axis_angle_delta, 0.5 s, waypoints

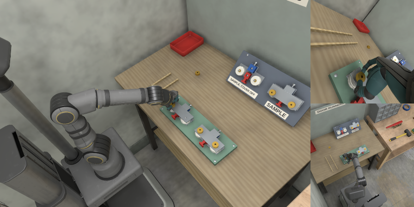R 435 -28 43, -1 0 -100, 95 31 -1, 9, tips 13 24 90, 17 55 91, 6 37 54. Base. Camera 102 -608 891, 25 59 -77, 80 -57 -17

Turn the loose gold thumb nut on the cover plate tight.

position: -0.1 0.0 -0.2; rotation: 0.00 -0.02 -1.00 41.7; gripper: 0.0; thumb: 0.4 1.3 -0.6; index: 0.0 -1.5 -0.7; middle: 0.0 0.1 -0.1
base: 0.1 0.0 0.0
